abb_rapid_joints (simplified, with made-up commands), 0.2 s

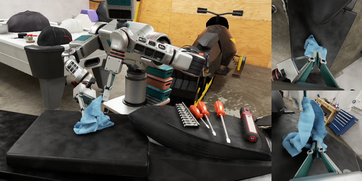R joints 99 -16 -88 61 -151 33 -8, 699 362 810, 48 77 -42, 79 -17 58, 1. L joints 121 69 -75 113 124 -115 32, 626 409 912, 33 0 -94, 72 64 26, 1. Torso joints 123. Camera 1188 1149 1340, -66 -65 -39, -72 70 4
T_ROB_R: MoveAbsJ [99.3,-15.6,-87.8,61.0,-150.9,33.3,-8.2], v10, fine, tool0;
T_ROB_R: g_MoveTo 1.1;
T_ROB_L: MoveAbsJ [120.8,68.9,-75.4,113.2,124.0,-114.7,31.6], v10, fine, tool0;
T_ROB_L: g_MoveTo 1.3;
Set_torso [122.6];

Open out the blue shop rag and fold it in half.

T_ROB_R: MoveAbsJ [99.8,-15.7,-87.9,60.7,-150.0,33.5,-8.6], v20, fine, tool0;
T_ROB_R: g_MoveTo 0.3;
T_ROB_L: MoveAbsJ [120.8,68.9,-75.4,113.2,124.0,-114.7,31.5], v10, fine, tool0;
T_ROB_L: g_MoveTo 0.0;
